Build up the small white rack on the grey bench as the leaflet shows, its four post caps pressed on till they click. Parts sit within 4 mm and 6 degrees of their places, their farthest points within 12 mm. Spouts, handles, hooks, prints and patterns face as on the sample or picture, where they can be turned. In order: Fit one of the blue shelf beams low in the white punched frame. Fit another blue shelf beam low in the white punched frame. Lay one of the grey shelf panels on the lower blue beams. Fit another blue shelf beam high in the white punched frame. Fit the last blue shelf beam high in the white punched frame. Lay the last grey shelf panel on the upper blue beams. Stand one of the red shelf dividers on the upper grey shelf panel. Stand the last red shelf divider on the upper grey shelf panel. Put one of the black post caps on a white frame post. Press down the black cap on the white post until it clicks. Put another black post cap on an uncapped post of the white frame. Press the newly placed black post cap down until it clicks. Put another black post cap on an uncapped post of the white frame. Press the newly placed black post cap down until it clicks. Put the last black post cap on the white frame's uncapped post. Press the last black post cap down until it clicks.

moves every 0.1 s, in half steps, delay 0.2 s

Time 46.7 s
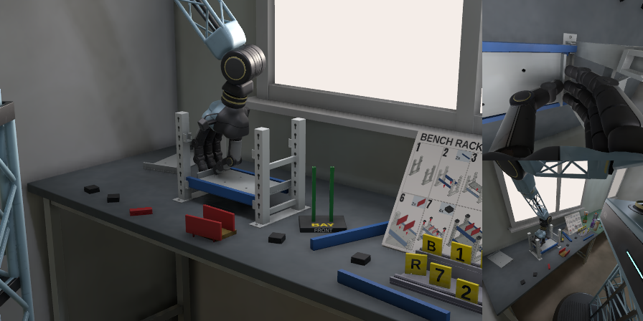C516 R487636699474594523431465564000t500490674i530512678m500511678r470511678e435480699

R496494499515502514500t500500499m500501500r500501500
R501494496513500515500t500499500i500502500r500501500
R502496497512500514500i500502500m500502499r500502499
R501498498513500513500t500496501i500504500m500504500r500504500
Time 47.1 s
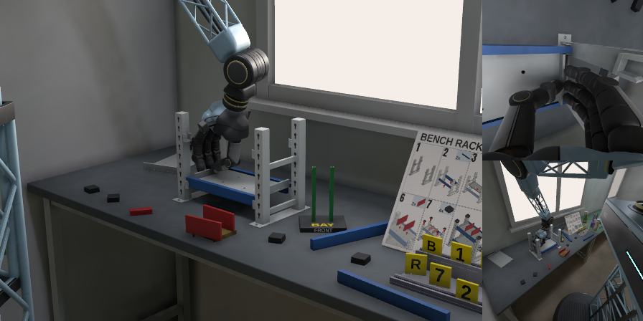C516 R486635699469590531434456561000t500489674i530512678m500512679r470511679e440480695

R501498498515500517500t500495501i500504500m500505500r500505500
R501498498520500520500
R502498497521500521500
R502498497520500520500t500498500
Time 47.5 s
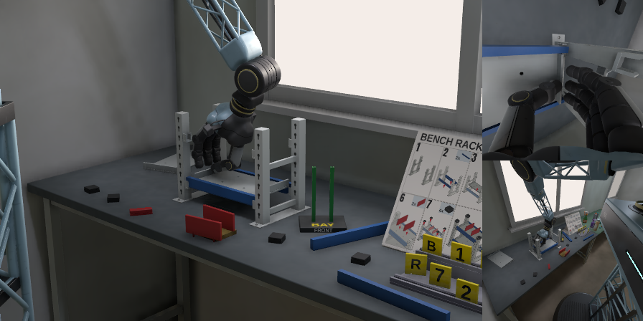C516 R486634699459583539440444556006t500486675i530515678m500515678r470515678e449483689

R499498502513500515500t500498501
R495500504510500510500t500498501
R496500505
hold
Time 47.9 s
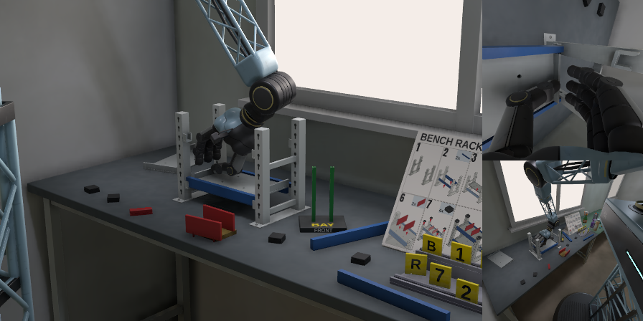C516 R486634699448570549449429548010t500483675i530517678m500517678r470517678e458489680

hold
hold
R502492497500502500500
R508482493498502499500
R514472488495500496500t500499500
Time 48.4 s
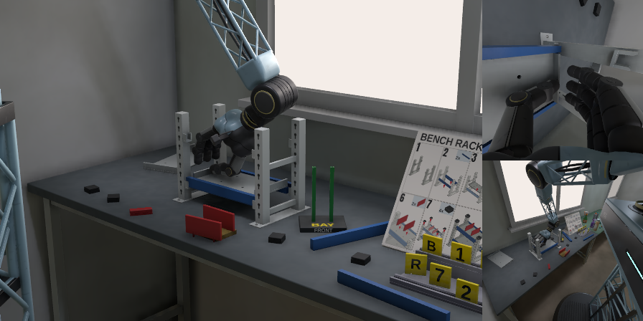C516 R485634700447568550450427546012t500482676i530517678m500517678r470517678e460490679

R515466487494500495500
R514468485494500495500
R511470489495500494500t500498500i500502500m500501500r500501500
R506458489498502493500t500495500i500505500m500505500r500505500
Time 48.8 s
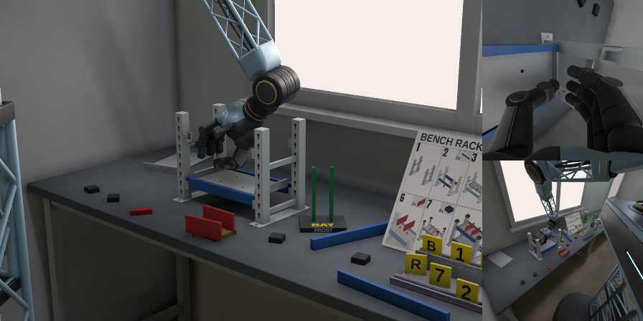C516 R488628697449571549449429549012t500482676i530517678m500517678r470517678e459485680

R506440489500506493500t500492500i500508500m500508500r500508500
R507424475503514490500t500491500i500508500m500509500r500509500
R511414460504522485500m500506500r500506500e488404503
R516410447503528482500i500503500
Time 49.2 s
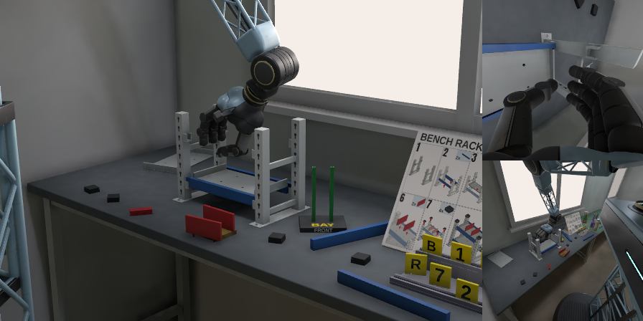C516 R490619695454574549446433551020t500477676i530521678m500521678r470521678e457474682

R520416437504534478500
R527424425507538475500
R531434418506540472500
R534446413504542468500e503446477
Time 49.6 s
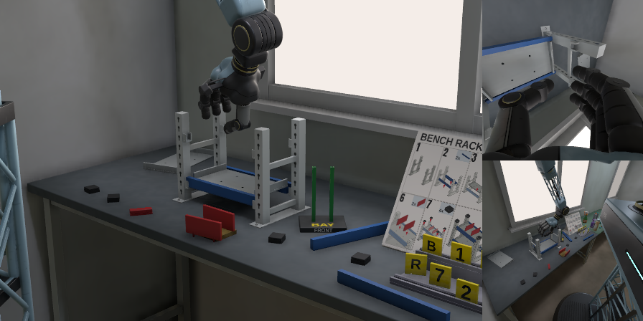C516 R494600684476577559449438560032t500471676i530526678m500527678r470527678e455452681

R538458411503542467500e503464482
R542472409500542464500e508486486
R546484407497542465500e509506495
R548496405493542467500
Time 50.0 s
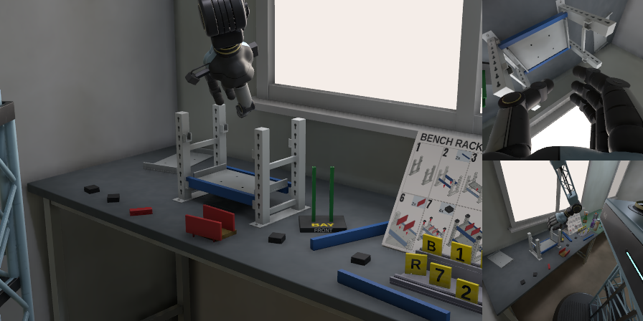C516 R502588666513576564456447573033t500471676i530527678m500527678r470527678e456440675

R548508408488542470500
R550520409481542475500
R553528412477542480500
R552536413473540489500
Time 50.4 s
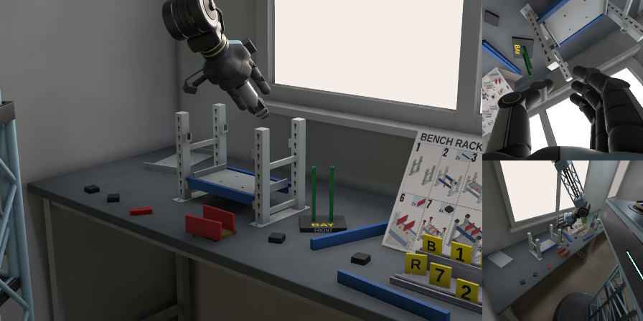C516 R513586645549571550470460587033t500471676i530527678m500527678r470527678e459443675

R551540418470540497500
R552544419468542506500
R553546422467542513500
R553546425470538520500e502524504
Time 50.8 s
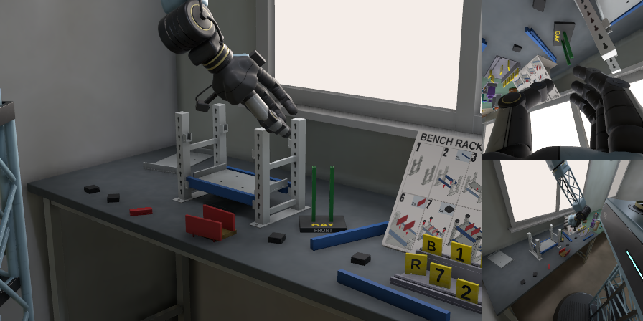C516 R525593624566573519495480598033t500471676i530527678m500527678r470527678e457451679

R553542428472536524500e521516483
R552538429476536524500e546496450
R552534429480534525500
R550530432486530525500
